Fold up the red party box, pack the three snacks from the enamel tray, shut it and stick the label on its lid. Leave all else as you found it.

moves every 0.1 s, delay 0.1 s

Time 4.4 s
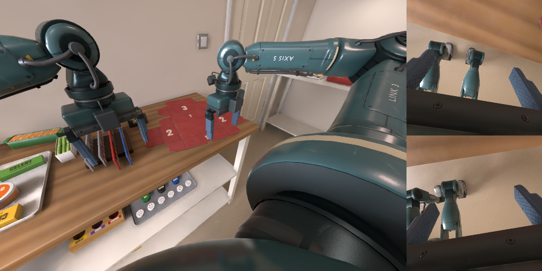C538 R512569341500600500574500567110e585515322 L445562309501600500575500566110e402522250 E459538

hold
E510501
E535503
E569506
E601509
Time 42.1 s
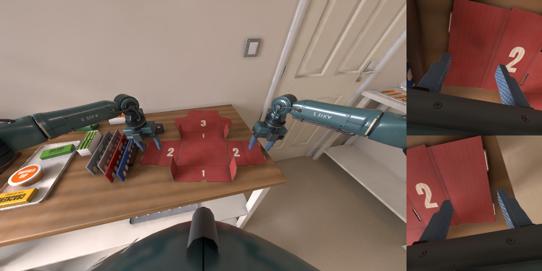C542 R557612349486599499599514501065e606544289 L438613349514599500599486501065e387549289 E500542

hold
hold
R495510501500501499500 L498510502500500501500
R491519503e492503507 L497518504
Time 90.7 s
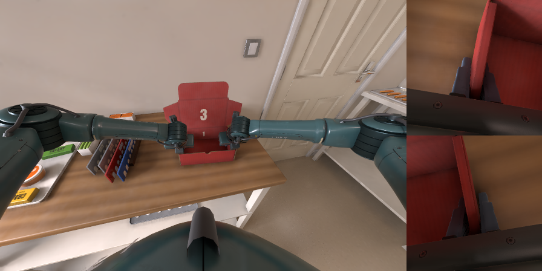C542 R525616362500585552599493511015e590550301 L470617355491585552599504511012e408546304 E500542

L500518501
hold
hold
hold
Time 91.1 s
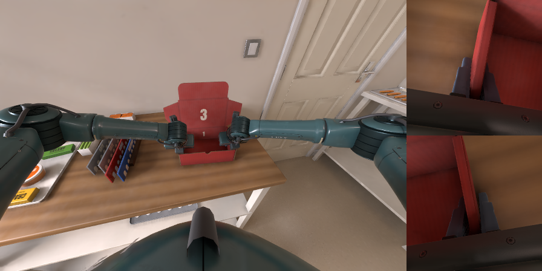C542 R525616362500585552599493511015e590550301 L470617355491585551599504510011e408546304 E500542

E506499
E527498
E557496
E584494
E594493
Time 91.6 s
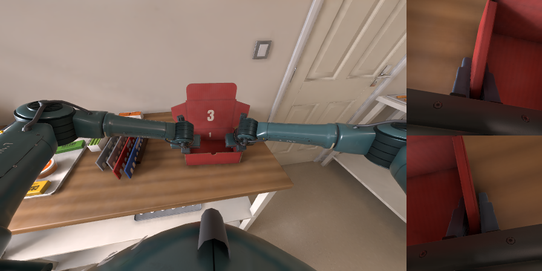C541 R537616359504585552600493502015e597550293 L481617357495585552600505502011e415546311 E505542

E581494
E552496
hold
hold
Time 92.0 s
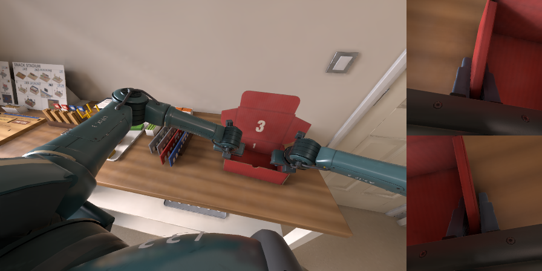C540 R580616337522585547595493468015e613551254 L527618354513585550594505467011e449547334 E525540

hold
hold
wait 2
R499501501501500499511 L500507501503499501515
R496495500 L498495499502499501500
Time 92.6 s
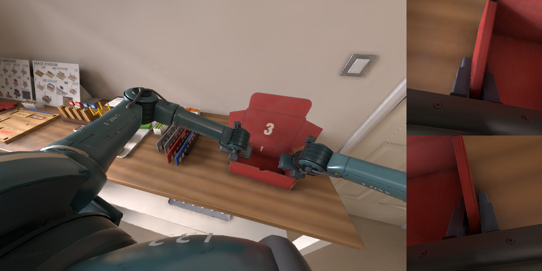C540 R583616334523585546594493465015e614551250 L531618353515585550593505464011e452547335 E527540

R494478492498500502500 L496479493499499501500
R493460482494500507515 L494463486494499500500
R495454476492502510500 L492457480490499500500
R499460476490506513500 L492460480487499501534
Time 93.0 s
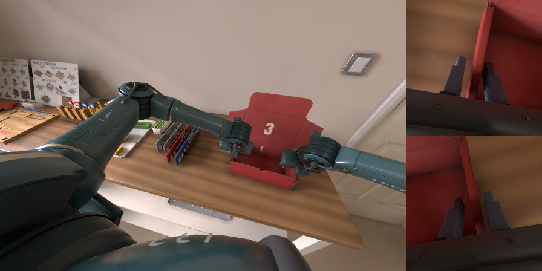C540 R580607330520588544594495466035e615546248 L529610349513588546594504465026e450542335 E527540

R505469476489511517500 L493466482483500503500
R510475475489515520500 L493470483480500506500
R515481475489518523500 L494475483476500508500
R518484475489520524500 L496479483475500509500
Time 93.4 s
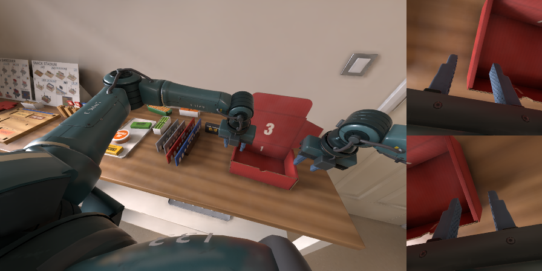C540 R582593319504596529587511453040e620540240 L525595342509597524594500466053e446535334 E527540

R519486475489522525500 L498488489483500506500
R519486475489522524500 L499496496493500502500
R519486475489521524500
R519486475488521524500 L500500500500500500500
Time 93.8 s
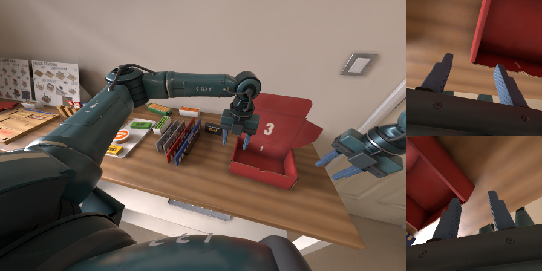C540 R590587309476596517562528426040e624541228 L524589337501600500594499466060e448534334 E527540

R519486475488522525500
R518486475489522525500
R518486474489521524500
R519486474489521524500
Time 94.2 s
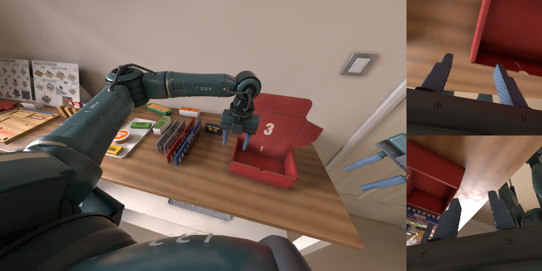C540 R598580298448584514524530408040e627543216 L524589337501600500594499466060e449534334 E527540

R519486475489521524500
R518486475489522524500 L500501500
R518486475489522524500
R517486477490520523500
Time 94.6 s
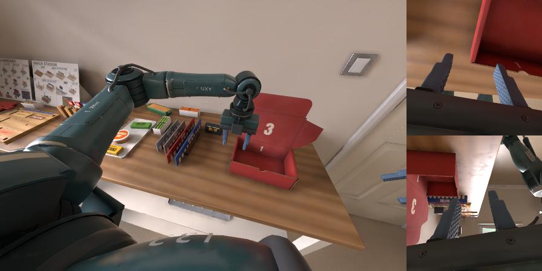C540 R605574288427565521486516402040e627545203 L524589337501600500594499466060e449534334 E527540

R511491486493512515500
R504497495
hold
hold
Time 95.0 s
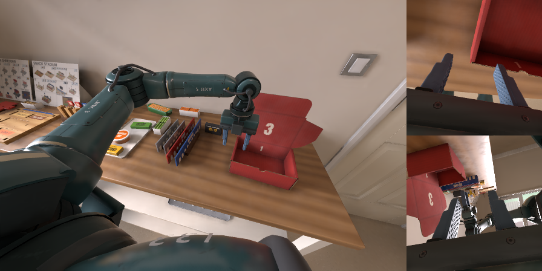C540 R610570281419550530465501406040e627545195 L524589337501600500594499466060e449534334 E527540

L500500500
hold
hold
R499500499
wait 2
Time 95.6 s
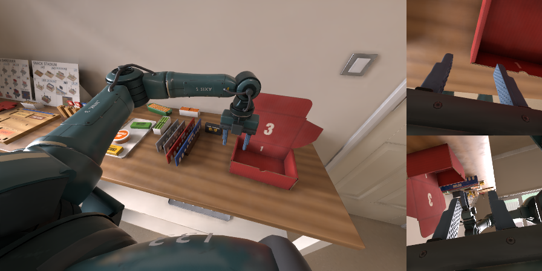C540 R610570281419550530466501406040e627545195 L524589337501600500594499466060e449534334 E527540

hold
L493493505500499500503
L484487511500498500500
R500500500 L474494519500496500500
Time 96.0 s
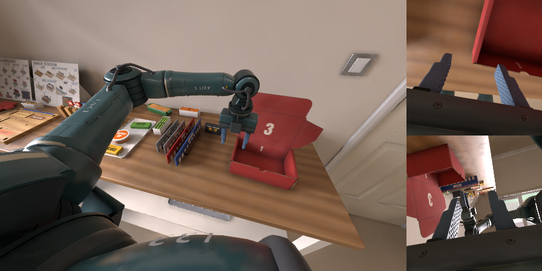C540 R610570281419550530466501406040e626545195 L522587338501600501594499466063e448534334 E527540

L467507524500495500500
L462511525500494500500e467504497
L460505524500493500500e466501495
L458496522500492500500e466499493
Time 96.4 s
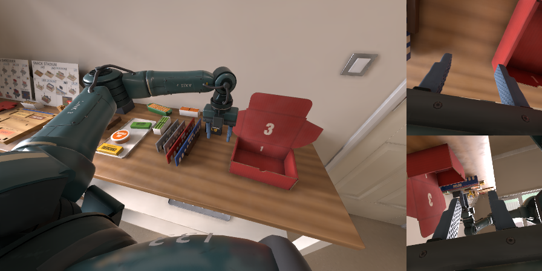C540 R610570281419550530466501406040e627545195 L508589348501600500596499474063e436534333 E527540

L457491520500492501500e466498491
L457488519500492501500e468498490
L460488518500492500500e470497489
L474493512500495500500
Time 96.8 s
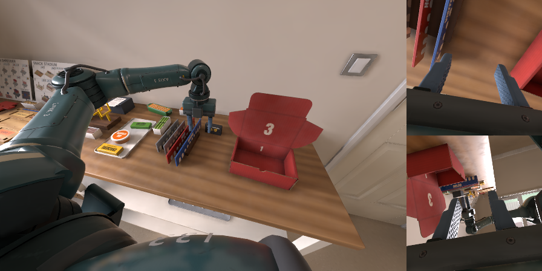C540 R610571281419550530466501406040e626545195 L490585356501600501599499485063e421534330 E527540

L490498504
hold
hold
hold
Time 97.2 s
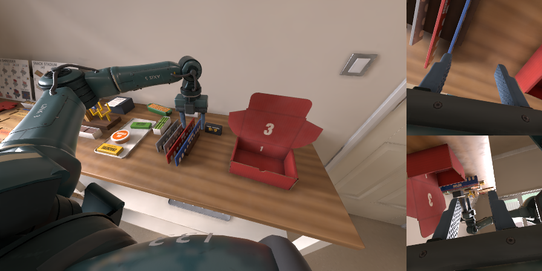C540 R610571281419550530466501406040e626545195 L486584358501600501599499488063e416533328 E527540

B498505495
B496513487
B494522477
B493527471
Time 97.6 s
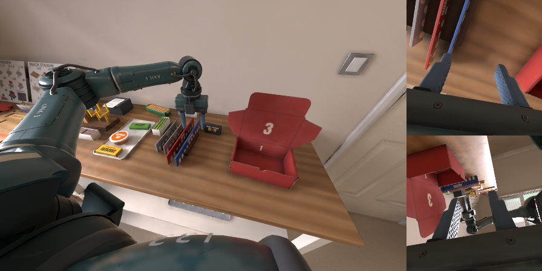C540 R610571281419550530466501406040e627545196 L486584358501600501599499488063e417533327 E527540

B492530468
B492529469
B492525474
B494518481
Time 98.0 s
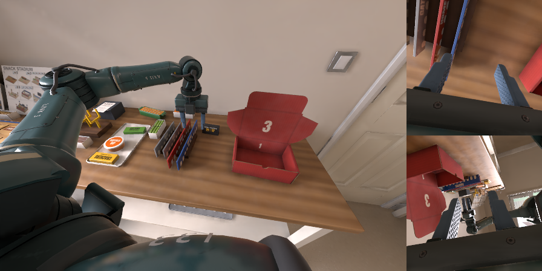C540 R610571281419550530466501406040e628545196 L486584358501600501599499488063e417533327 E527540

B497508491
hold
hold
L481500508500489500500 B500501500
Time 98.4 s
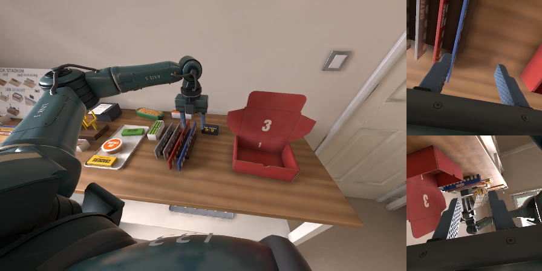C540 R610571281419550530466501406040e626545195 L486584358501600501599499488063e417533328 E527540

L460500517500478500500
L449499522500473500500
L450499521500474500500
L452499520500474500500
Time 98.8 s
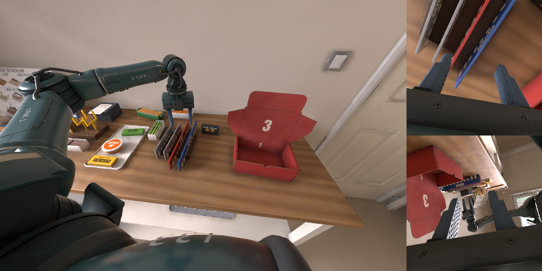C540 R610570281419550530466501406040e627545195 L470584365501600501598499518063e409534324 E527540

L451500520500473500500
L451500521500473500500
L452499521500474500500
L452499521500474500500e488499490
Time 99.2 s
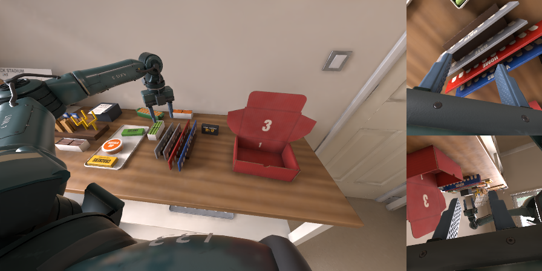C540 R610571281419550530466501406040e627545195 L450584374501600501584499554063e400536318 E527540

L452499521500474501500
L451499521500473501500
L452500520500473500500
L452500520500474500500
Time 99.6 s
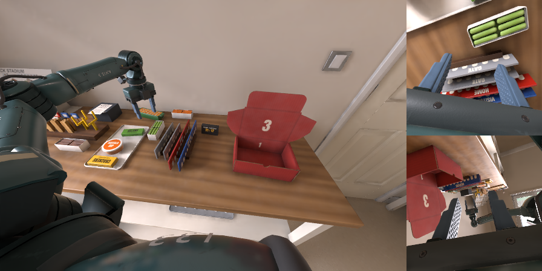C540 R610571281419550530466501406040e626545195 L429583382500600500558500582063e396536315 E527540

L452500520500474500500
L455503520500475500500
L460509518500476500500
L470520514500480501500
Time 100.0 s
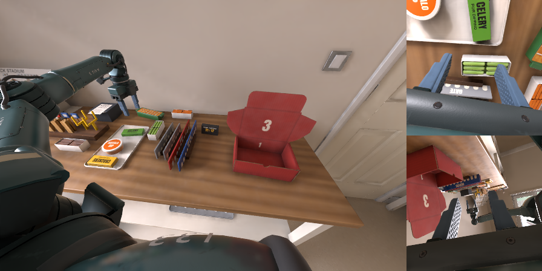C540 R610571281419550530466501406040e627545195 L409584390501600500524500597063e397537316 E527540

L481532509500483501500
L491544505500487501500
L497548502500490500500
L500533501501494500500
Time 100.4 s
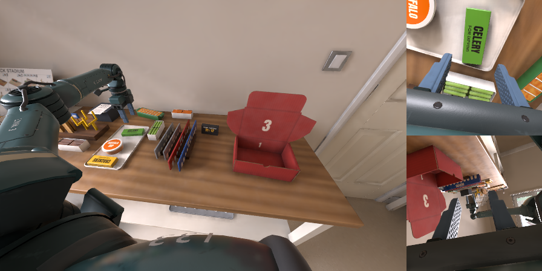C540 R610571281419550530466501406040e627545195 L402599394500600499500501600063e400540319 E527540

L500512500
hold
L500499500500500500500
hold
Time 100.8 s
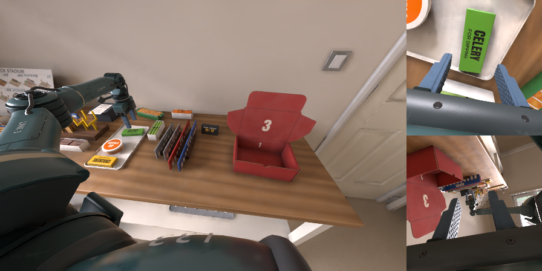C540 R610571281419550530466501406040e626545195 L402604394500600500497500600063e400543319 E527540

hold
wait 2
L501500500
hold
hold
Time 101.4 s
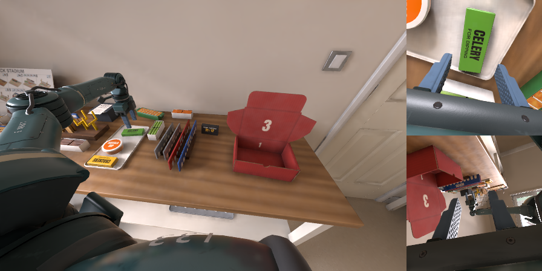C540 R610571281419550530466501406040e627545195 L402604394500600500497500600063e400543319 E527540

hold
L492512499500498500500
L486524498500497499500
L488530498
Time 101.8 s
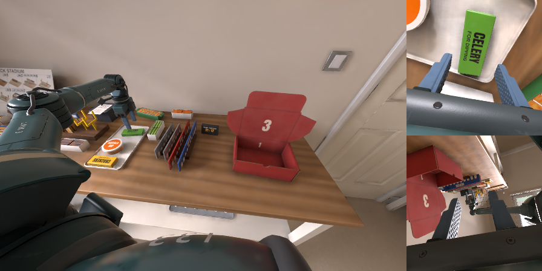C540 R610571281419550530466501406040e626545195 L400607393500600500495500600063e400544319 E527540

L495528499500499500500
L500520500
L500512500
L500505500
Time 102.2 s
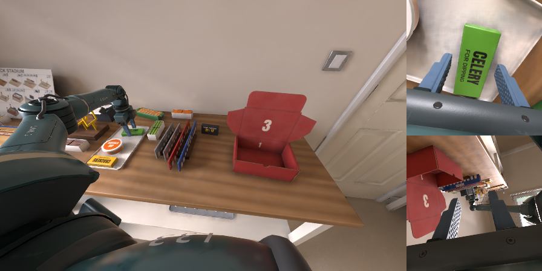C540 R610571281419550530466501406040e626545195 L398617393500600500493500600063e401548319 E527540

hold
hold
L501500500500500500497
hold
L500500500
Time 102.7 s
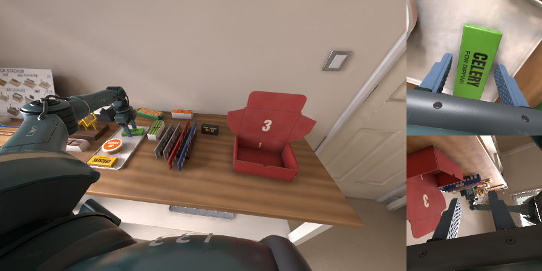C540 R610571281419550530466501406040e627545195 L398618393500600500493500600060e401548319 E527540

L500500500500500500497
hold
L500500500500500500497
hold
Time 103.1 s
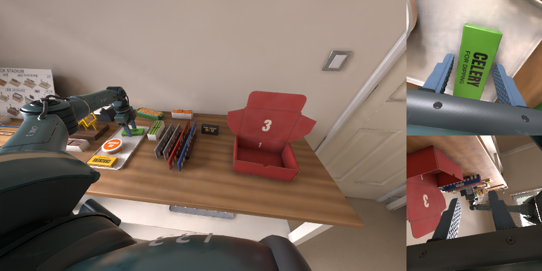C540 R610571281419550530466501406040e627545195 L398618393500600500493500600054e401548319 E527540

L500500500500500500497
hold
L500500500500500500497
hold
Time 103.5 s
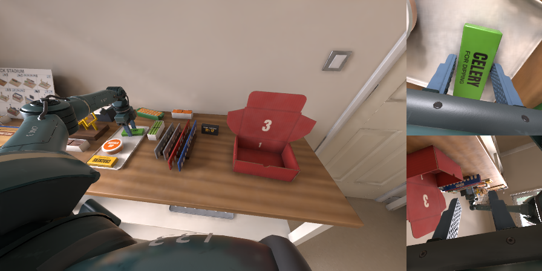C540 R610571281419550530466501406040e627545195 L398618393500600500493500600051e401548319 E527540

L500500500500500500497
hold
L500500500500500500497
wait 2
L500488500e498493500
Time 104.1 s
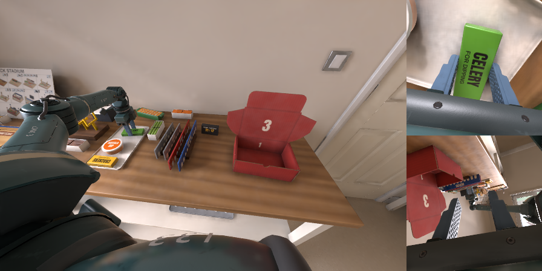C540 R610571281419550530466501406040e627545195 L398618393500600500493500600045e401548319 E527540

L500467500e494484497
L499462500
L499478499
hold
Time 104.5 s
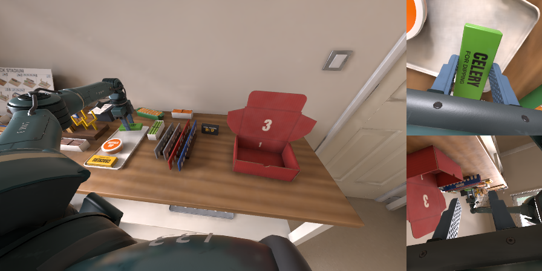C540 R610570281419550530466501406040e626545195 L398608393500600500494500600045e400543318 E527540

hold
hold
L501477501
L501456500
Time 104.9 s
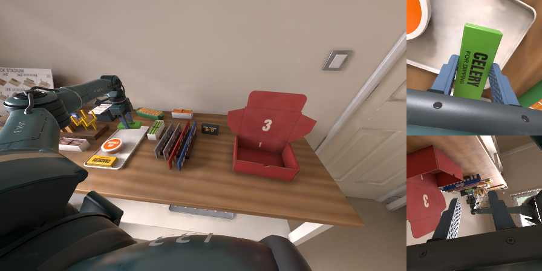C540 R610570281419550530466501406040e627545195 L398607393500600500493500600045e399543318 E527540

L504449498500501500500
L510456495500504500500
L520468491500507500500
L530479487500510500500
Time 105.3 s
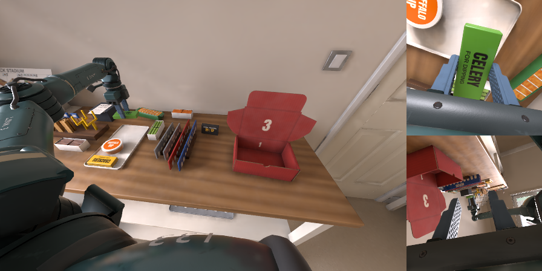C540 R610570281419550530466501406040e627545195 L400588392500600500496500600045e398537317 E527540

L540490483500513500500
L547497481500516500500
L549500480499517500500
L549501480499516500500
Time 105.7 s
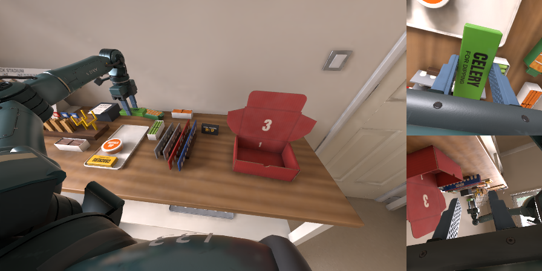C540 R610570281419550530466501406040e627545195 L416583386500600501514499599045e395536314 E527540

L550501480500516500500e504497504
L550501479500516500500e505495504
L550500479500517500500
L549500480500517500500
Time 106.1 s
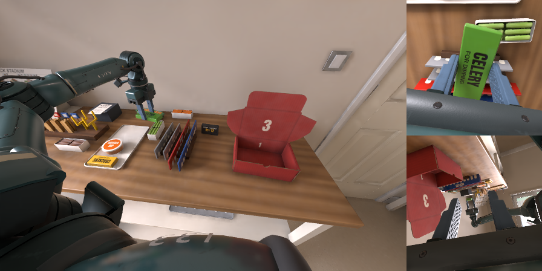C540 R610571281419550530466501406040e627545195 L437583377500600500537500593045e396536315 E527540

L550500480499516499500
L550500480499516499500
L550500480500517500500
L549500480500517500500
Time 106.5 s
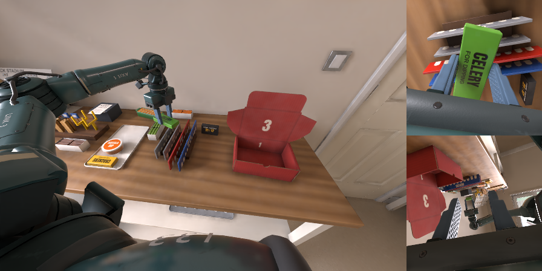C540 R610571281419550530466501406040e627545195 L458584369500600500558500581045e402535319 E527540

L549500479500516500500
L549501480500516499500e529493515
L550502480500516499500
L550503480500516500500
